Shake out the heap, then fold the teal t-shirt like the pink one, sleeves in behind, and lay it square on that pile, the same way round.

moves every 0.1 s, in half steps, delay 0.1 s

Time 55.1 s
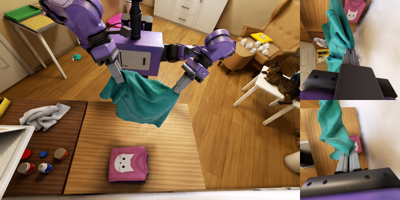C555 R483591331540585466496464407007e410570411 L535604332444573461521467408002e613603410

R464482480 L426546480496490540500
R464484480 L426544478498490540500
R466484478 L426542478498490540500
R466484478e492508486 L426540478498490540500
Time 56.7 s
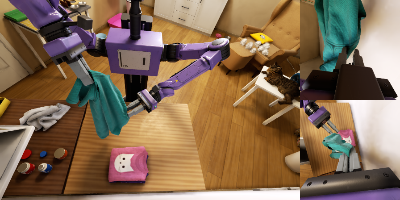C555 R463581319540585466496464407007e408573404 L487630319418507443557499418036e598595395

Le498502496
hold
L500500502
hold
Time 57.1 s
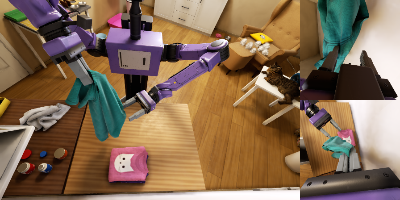C555 R463581319540585466496464407007e408573404 L486630319419505442558500418060e597595393

hold
hold
L512504508e518516504
L528510514500500500504e538532512
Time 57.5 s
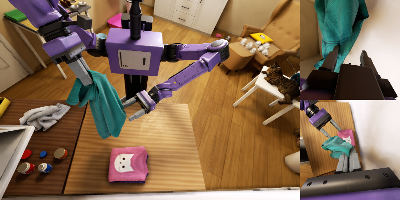C555 R463581319540585466496464407007e408574404 L486630319419505442558500418060e597595393

L550518524e560548528
L566524532
L574528538
L576528540500500500505
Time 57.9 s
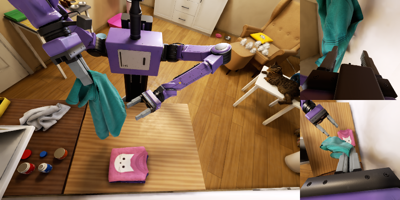C555 R463581319540585466496464407007e408573404 L495633323419505442558500419064e605601396

L576528540
L574528538
L564526532
L550520526
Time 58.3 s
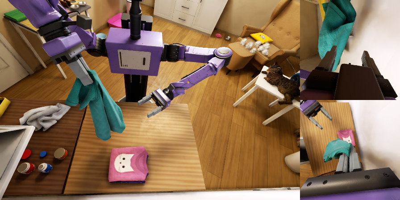C555 R463581319540585466496464407007e408573404 L507637330419505442558500419069e617615408

L530512514
hold
L502502502502500500500
hold
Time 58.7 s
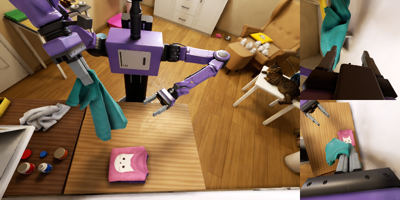C555 R463581319540585466496464407007e408573404 L513640332419505442558500419069e622625415

hold
hold
hold
hold
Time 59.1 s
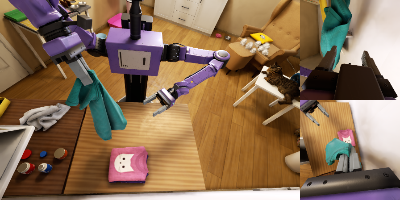C555 R463581319540585466496464407007e408573404 L513640332419505442558500419069e622625416

hold
hold
hold
hold
hold
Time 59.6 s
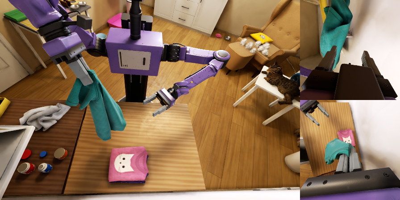C555 R463581319540585466496464407007e408573404 L513640332419505442558500419069e622625416

hold
hold
hold
hold
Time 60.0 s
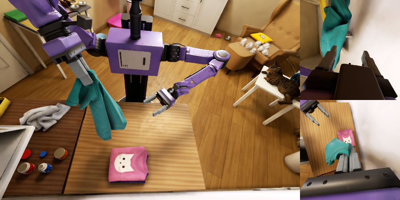C555 R463581319540585466496464407007e408573404 L513640332419505442558500419069e622625416

hold
hold
hold
hold
hold
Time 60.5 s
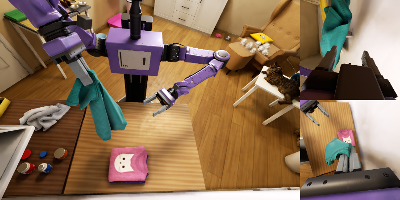C555 R463581319540585466496464407007e408573404 L513640332419505442558500419069e622625416

hold
R500500504496486506500 L498500500500502500500
R498500508492472512500
R498502510490460518500e500506494 L498500500500504500500e502524498
R498502512488458520500e500508488 L498500500500504500500e502532498
R500502510488460518500e498506488 L494500500500504500500e502544496
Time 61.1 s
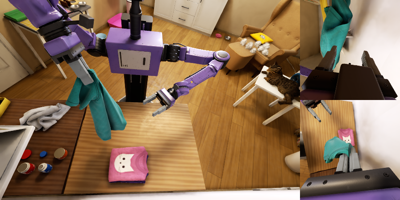C555 R463581320540586468509461408007e408574404 L512640332418505443557500418069e622626415

R500502510490464516500e498506490 L496500500500504500500e502548496
R498502508490466516500e500502492 L498500500e500548498
R496502510490464518500e502504492 L500502498500502500500e500544500
R498502512488460520500 L500500500498504500500e500534500
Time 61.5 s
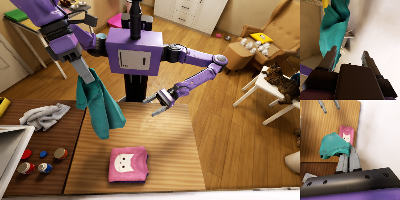C555 R462582321538588471533458416007e408575402 L512640332417506445555500417069e623633415

R498502512488458520500e504504492 L498500500e498526498
R498502512488458520500e502502492 L498498502498504502500
R498500510488458520500 L496500500500504502500
R496502512488456520500 L496500500500504500500
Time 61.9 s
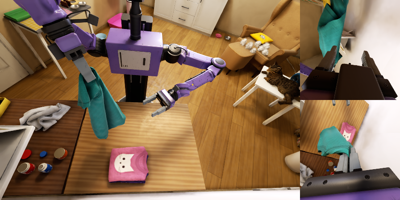C555 R462582323534590473557458429007e408576401 L512640332416505446554500416069e623638415

R498502510488456520500 L496500500500504500500
R498504510488456520500 L496500500500504500500
R498502510488458520500 L496500500500504500500
R498502510490458520500 L496500500500504500500
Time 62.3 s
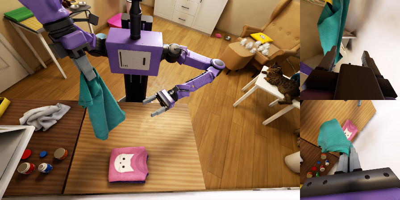C555 R462582325530592475577461449007e408576400 L511640332414505448552500414069e622640414

R496502510490456518500 L496502502500506500500
R498502510492456516500
R498502510492454516500e496510490 L496502500500504500500
R498502512492454516500 L496500500500504500500
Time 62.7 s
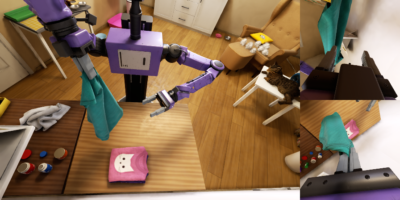C555 R461583326526594476591468473007e408576399 L510640332413505451549500413069e622642413

R498502512492454514500 L494502500500504500500
R496502510494454514500 L496502502500504500500
R496502510494454514500 L496500502500504500500
R496502510494454514500 L496500502500504500500
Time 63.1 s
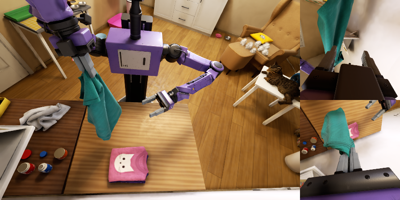C555 R461583328524595479597475499007e408577397 L510640332412505453547500412069e621643413

R498504510492454514500 L496500500500504500500
R498502510492454514500 L494502500500506500500
R498502510492454516500e498510488
R498502510494454516500e500510488 L494502502500504500500
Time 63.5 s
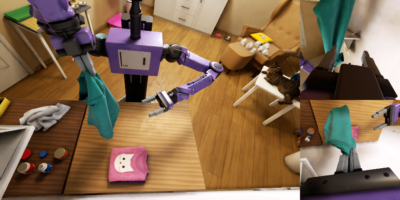C555 R460584330521596481595484526007e408578396 L509641332411505455545500411069e621644412

R498504510494454516500e500510488 L496500502498504500500
R498502508494454514500 L494502502500504500500
R498502508494454514500 L494502500500504500500
R498502508494454514500 L494502502500504500500
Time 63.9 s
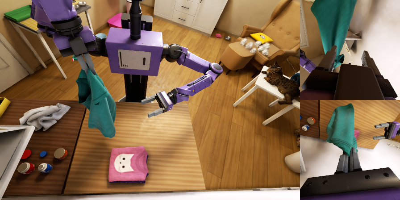C555 R460584332517597483584495554007e408580394 L508641332410505458542500409069e620646411

R498502508494454512500 L496500500500506500500
R500502508494454512500 L496502502
R500500508496452510500 L496500500500504500500
R500502508496452510500 L494500502500504500500
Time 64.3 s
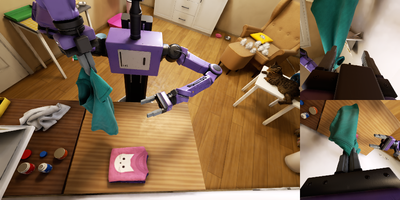C555 R460585333515597483569502573007e408580394 L507641332408505460540500408069e620647410

R500502508496452510500e502498502 L494500502500504500500
R500502506496452510500e502494506 L494500502500506500500
R498502506496452510500e504490510 L494502502
R500500506496452510500 L494502502500504500500
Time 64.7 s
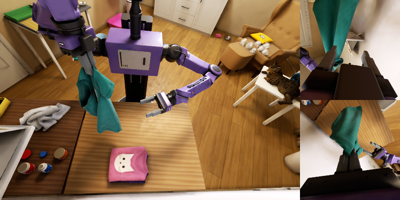C555 R460585334513598485546507589007e408581393 L506641332408505462538500407069e619648409

R500500506496452510500 L494502500500504500500
R500500506496452510500e506494506 L494500500500504500500
R500502506498452510500 L494500500500504500500
R498502506496454510500e504490510 L494500502500504500500
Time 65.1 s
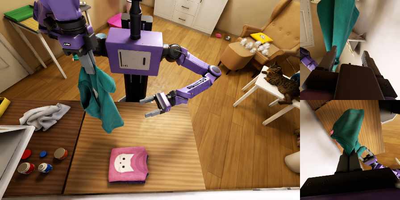C555 R460585335512598487519511598007e409580394 L505642333407505465536500407069e619649408

R500502506496454510500 L494500502500506500500
R500500506496452510500e504492510 L494500502
R500500506498452510500 L494502502500504500500e498498494
R500500504498458508500 L494502502500504500500e498496494
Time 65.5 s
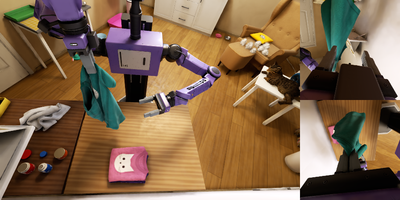C555 R460586336510599488491513599007e410579395 L504642333406505467533500406069e618650407

R500500502498472504500 Le500496496
hold
R498500500
hold
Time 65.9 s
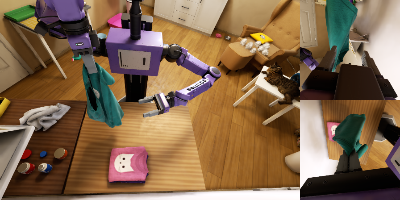C555 R460586336508599488471514595007e410579395 L504642333405505469531500405069e618649406

hold
hold
hold
hold
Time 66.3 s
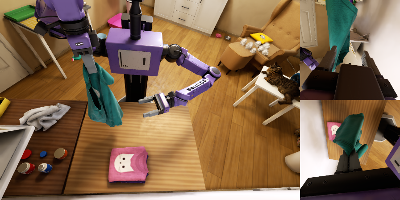C555 R460586336509599488471514595007e410579395 L504642333405505469531500405069e618649406

hold
hold
hold
hold
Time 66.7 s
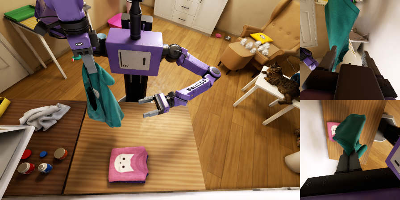C555 R460586336509599488471514595007e410579395 L504642333405505469531500405069e618649406

hold
hold
hold
hold
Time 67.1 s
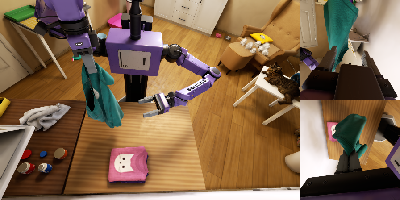C555 R460586336509599488471514595007e410579395 L504642333405505469531500405069e618649406

hold
hold
hold
hold
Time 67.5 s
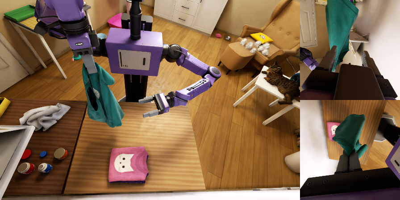C555 R460586336509599488471514595007e410579395 L504642333405505469531500405069e618649406

hold
hold
hold
hold
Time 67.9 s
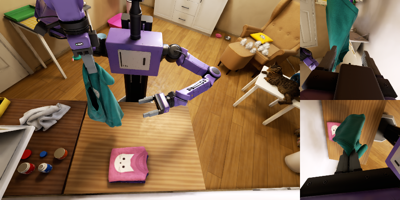C555 R460586336509599488471514595007e410579395 L504642333405505469531500405069e618649406

hold
hold
hold
hold
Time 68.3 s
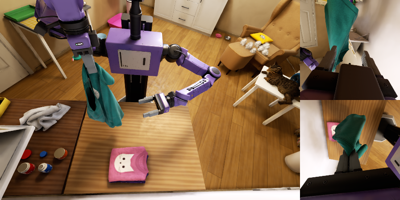C555 R460586336509599488471514595007e410579395 L504642333405505469531500405069e618649406

hold
hold
hold
hold
hold
